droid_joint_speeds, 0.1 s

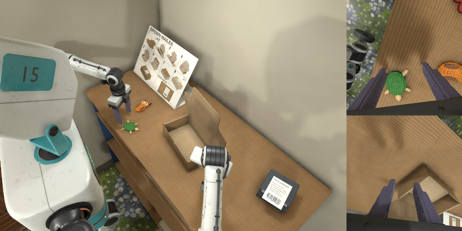R joints 79 46 -61 103 87 -88 20, 515 -153 161, 24 32 -92, -58 80 13, 40. L joints 117 76 -124 123 91 -81 -7, 358 344 43, 0 0 -100, 79 62 0, 79. Torso joints 365. Base. Camera 180 -496 979, 32 58 -75, 87 -49 0

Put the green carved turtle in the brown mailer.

[0.00, 0.00, 0.00, 0.00, 0.00, 0.00, -0.01, 0.69, -0.11, -0.33, 0.08, 0.10, 0.05, 0.12, 0.40, 0.38, 0.000, 0.000, 0.000, 0.00]
